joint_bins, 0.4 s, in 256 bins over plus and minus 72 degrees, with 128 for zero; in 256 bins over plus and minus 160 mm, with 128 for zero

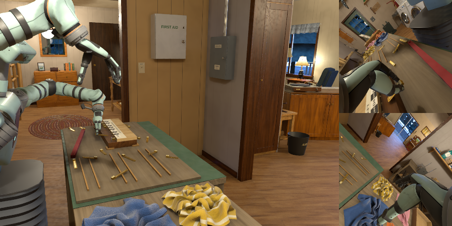R joints 51 136 -11 97 158 -95 40, 379 -411 421, 0 0 -100, 100 0 0, 81, tips 13 -10 103, 18 89 104, 3 90 105. L joints 77 83 -69 104 149 -74 -42, 460 245 72, -6 0 -100, 1 100 0, 2, tips 13 -28 105, 13 -49 106, 5 -37 58. Torso joints 187. Base. Camera 258 -1178 506, 39 89 -23, 92 -40 1

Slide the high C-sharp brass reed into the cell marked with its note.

128 128 128 128 128 128 128 255 128 128 128 128 128 128 128 128 128 126 128 128 128 127 130 127 1 128 128 128 128 128 128 128 128 128 128 128 128 128
